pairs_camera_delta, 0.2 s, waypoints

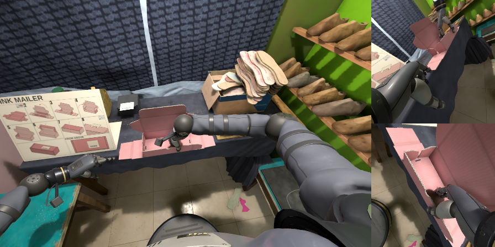R -37 124 671, 20 79 58, -55 -40 73, 52, tips 19 41 125, 21 105 124, 2 111 121, -12 107 122, -28 104 102. L -374 203 646, 30 35 89, -63 77 -9, 61, tips 15 5 124, 15 -99 126, 6 -44 75, -10 -40 66, -21 -39 60. Base. Head -10 50. Camera 1375, 0 -65 -76

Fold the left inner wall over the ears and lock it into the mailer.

R: position x=+4 y=+11 z=+6 rotation rx=-3.0 ry=+1.2 rz=-1.2 grip=-14 thumb thumb_x=+0 thumb_y=+3 thumb_z=-1 index index_x=+0 index_y=+0 index_z=+0 middle middle_x=+2 middle_y=-2 middle_z=+3 ring ring_x=+0 ring_y=+0 ring_z=+0 little little_x=+0 little_y=+0 little_z=+0 | L: position x=-1 y=+13 z=+19 rotation rx=+6.0 ry=+4.2 rz=-3.6 grip=+1 thumb thumb_x=+0 thumb_y=+0 thumb_z=+1 middle middle_x=+0 middle_y=-1 middle_z=+0 ring ring_x=+0 ring_y=+0 ring_z=+0 little little_x=+0 little_y=+0 little_z=+0 | base forward=+0 left=+0 turn_left=+0.0
